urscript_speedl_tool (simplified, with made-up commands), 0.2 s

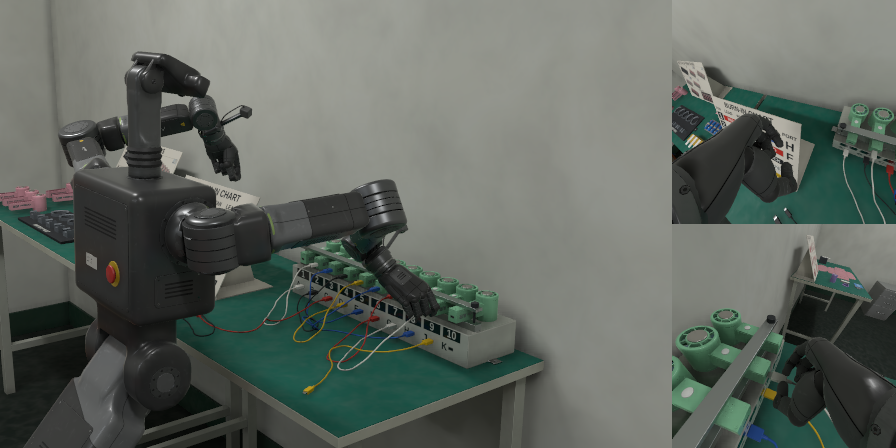R 211 676 1840, 36 90 25, 63 -3 -78, 2, tips 18 34 106, 19 57 108, 7 45 65, -10 42 58, -22 41 53. L -254 455 2231, 27 96 -11, -5 -10 -99, 13, tips 17 -27 107, 17 -67 108, 7 -43 74, -10 -40 66, -22 -40 59. Base. Camera 776, 0 25 97, 100 -1 0

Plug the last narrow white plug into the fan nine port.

right: speedl(in_tool([0.000, 0.000, 0.000, 0.00, 0.00, 0.00]), a=5)
right: rq_move(255)
right: set_thumb([0.000, 0.037, -0.020])
right: set_index([0.005, -0.030, -0.020])
right: set_middle([0.000, 0.000, 0.000])
right: set_ring([0.000, 0.000, 0.000])
right: set_little([0.000, 0.000, 0.000])
left: speedl(in_tool([0.000, 0.000, 0.000, 0.00, 0.00, 0.00]), a=5)
left: rq_move(219)
left: set_thumb([0.000, 0.000, 0.000])
left: set_index([0.000, 0.000, 0.000])
left: set_middle([0.000, 0.000, 0.000])
left: set_ring([0.000, 0.000, 0.000])
left: set_little([0.000, 0.000, 0.000])
set_base([0.000, 0.000, 0.00])
